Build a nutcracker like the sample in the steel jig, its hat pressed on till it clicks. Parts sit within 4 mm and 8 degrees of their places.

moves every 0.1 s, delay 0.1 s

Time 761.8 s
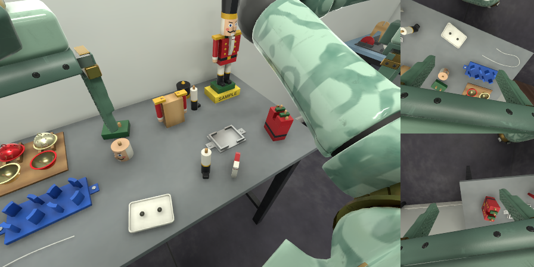C546 R597557335500600500422501438110e527521332 L462542280501600500421501439110e413488226

hold
R500498499
R501494499e501495498 L500501500e499499501
R501489499e502491496 Le499496501
R501485498e502488495 Le499493500
R500484499e501486494 Le500492500
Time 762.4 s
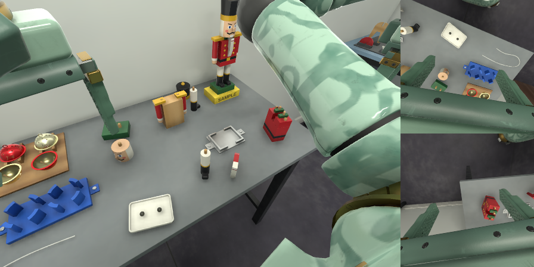C546 R596557337500600500422500438110e526521332 L461545282501600500421501439110e411489228

R500484500e501486494 L500500499e500492500
R500485500e501487495 Le500493500
R500488500e501490496 L500499499e500494500
R500493500e501496498
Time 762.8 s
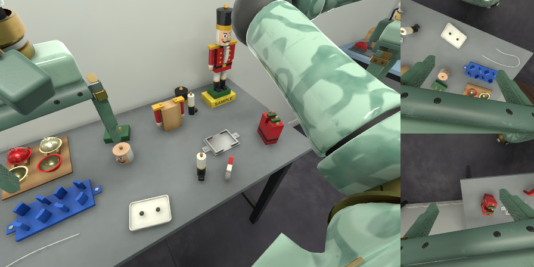C546 R594558339500600500422501438110e524522332 L458552284501600500421501439110e409493231

hold
hold
R499499500
hold
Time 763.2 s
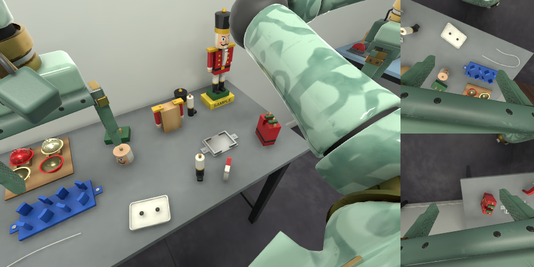C546 R593558340500600500422500438110e524523333 L458554285501600500421501439110e409494231

hold
R501499499
R501497497500501499500
R502493492498504498500
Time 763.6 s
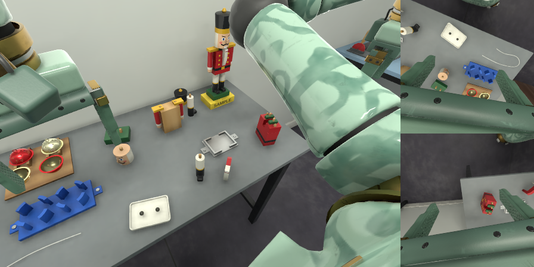C546 R593558340501600500421501438110e524523333 L458553285501600500421501439110e409494231

R502487486497508497500
R502481481496511495500e498499499
R502476475496515494500e498502500
R500472469495519493500e497500499
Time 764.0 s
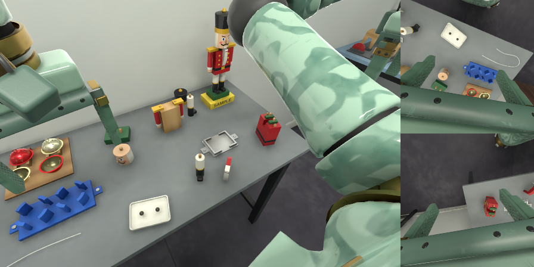C546 R594550332507600494412504452110e523523332 L458553285501600500421501439110e409494231

R497468463495523491500e496498498
R492464458495527490500e494500498
R485462454496530489500e494499497
R479461451497534489500e493498497
